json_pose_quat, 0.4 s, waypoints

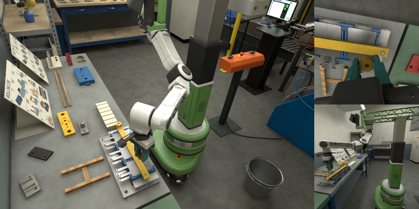R 626 517 150, 0 -1 -100, -34 94 -1, 29. Base. Camera 868 1013 841, -41 -68 -61, -87 48 5
{"arm": {"position": [0.626, 0.517, 0.150], "rotation": [0.002, -0.170, 0.985, -0.004], "gripper": 0.029}, "base": [0.000, 0.000, 0.000]}

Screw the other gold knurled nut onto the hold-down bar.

{"arm": {"position": [0.625, 0.563, 0.150], "rotation": [0.002, -0.205, 0.979, 0.001], "gripper": 0.000}}
